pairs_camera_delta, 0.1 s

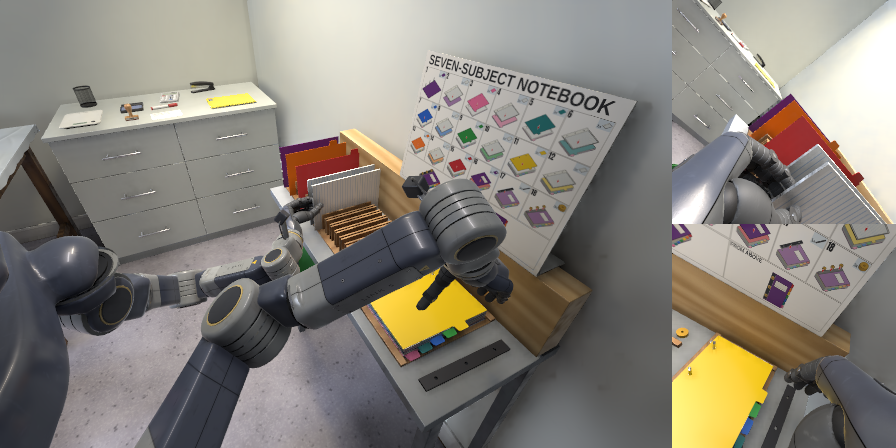R 188 112 541, -17 70 69, 90 -18 41, 96, tips 15 -12 123, 21 106 124, 4 106 125, -13 107 122, -28 104 102. L -56 -54 910, 71 -43 56, 71 42 -57, 13, tips 15 -33 125, 21 -61 126, 4 -61 125, -13 -62 122, -28 -63 109. Base. Camera 594, -1 -80 -60

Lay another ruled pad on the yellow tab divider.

R: position x=+0 y=+0 z=+0 | L: position x=+0 y=+0 z=+0 rotation rx=+0.0 ry=+0.0 rz=+0.1 grip=-6 thumb thumb_x=+0 thumb_y=-5 thumb_z=+0 index index_x=+0 index_y=+5 index_z=+0 middle middle_x=+0 middle_y=+4 middle_z=+0 ring ring_x=+0 ring_y=+6 ring_z=-1 little little_x=+0 little_y=+3 little_z=+0 | base forward=+0 left=+0 turn_left=+0.0
